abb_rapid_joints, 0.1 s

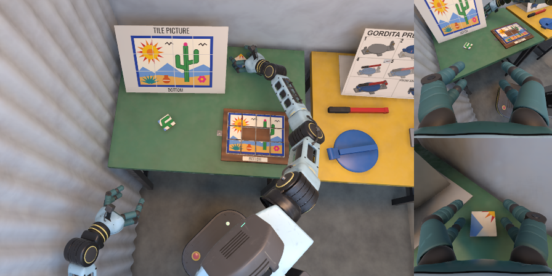R joints 19 50 -8 51 88 -29 45, 594 -606 42, 82 -7 -56, -8 -100 0, 67, tips 19 -41 131, 19 42 131, -19 42 131, -19 -41 131. L joints 19 58 -14 129 98 -66 59, 414 114 265, 21 -79 -57, -97 -26 0, 61, tips 19 39 131, 19 -38 131, -19 -39 131, -19 39 131. Torso joints 768. Base. Camera 155 32 1368, 20 -20 -96, -70 -72 0
T_ROB_R: MoveAbsJ [19.1,50.2,-7.7,50.8,87.9,-29.1,45.1], vmax, fine, tool0;
T_ROB_R: g_MoveTo 67.2;
T_ROB_R: Set_thumb [18.6,-41.4,131.4];
T_ROB_R: Set_index [18.6,42.0,131.3];
T_ROB_R: Set_middle [-18.6,41.6,131.1];
T_ROB_R: Set_ring [-18.6,-41.4,130.9];
T_ROB_L: MoveAbsJ [19.4,58.4,-13.7,129.4,97.9,-66.2,59.3], vmax, fine, tool0;
T_ROB_L: g_MoveTo 60.8;
T_ROB_L: Set_thumb [18.6,38.7,131.2];
T_ROB_L: Set_index [18.6,-38.3,131.2];
T_ROB_L: Set_middle [-18.6,-38.9,131.1];
T_ROB_L: Set_ring [-18.6,38.8,131.0];
Set_torso [767.8];
Set_base [0.0,0.0,0.0];

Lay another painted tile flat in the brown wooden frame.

T_ROB_R: MoveAbsJ [19.8,49.5,-7.5,49.5,88.4,-29.2,43.4], vmax, fine, tool0;
T_ROB_R: g_MoveTo 67.5;
T_ROB_R: Set_thumb [18.6,-41.5,131.4];
T_ROB_R: Set_index [18.6,42.1,131.4];
T_ROB_R: Set_middle [-18.6,41.7,131.1];
T_ROB_R: Set_ring [-18.6,-41.7,130.9];
T_ROB_L: g_MoveTo 61.3;
T_ROB_L: Set_thumb [18.6,39.0,131.5];
T_ROB_L: Set_index [18.6,-38.5,131.5];
T_ROB_L: Set_middle [-18.6,-39.6,131.1];
T_ROB_L: Set_ring [-18.6,38.6,130.8];
